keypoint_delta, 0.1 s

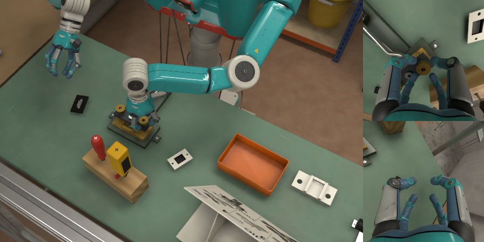R -383 960 798, -29 70 -66, -94 -6 34, 42, tips 0 -28 123, 28 0 123, 0 28 123, -28 0 123. L -133 1047 679, 0 100 -1, 90 -1 -44, 40, tips 0 27 123, 27 0 123, 0 -26 123, -27 0 123. Base. Camera 1130, -1 84 54, 100 2 0

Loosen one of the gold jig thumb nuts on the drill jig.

R500500500504500498496500501t500499500i500500500m500500500r500500500 L500499500496499486504499514t500501500i501500500m500498500r499500500 B500500500
